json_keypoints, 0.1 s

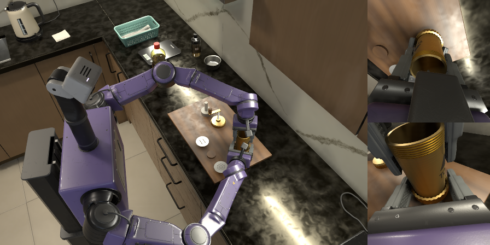R 630 114 35, 43 84 -33, 89 -45 0, 71. L 631 116 90, 0 0 -100, 94 -35 0, 59. Base. Camera 288 -726 1193, 7 67 -74, 98 -18 -7
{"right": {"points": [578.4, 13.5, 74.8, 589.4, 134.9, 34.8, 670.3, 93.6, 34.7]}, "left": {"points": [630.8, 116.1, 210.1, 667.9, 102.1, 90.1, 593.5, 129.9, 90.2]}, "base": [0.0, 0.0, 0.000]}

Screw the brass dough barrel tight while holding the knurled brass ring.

{"right": {"points": [579.1, 13.8, 73.9, 594.5, 132.8, 33.5, 666.6, 96.0, 33.6]}, "left": {"points": [631.1, 116.0, 208.1, 654.2, 90.1, 88.1, 607.7, 141.9, 88.1]}}
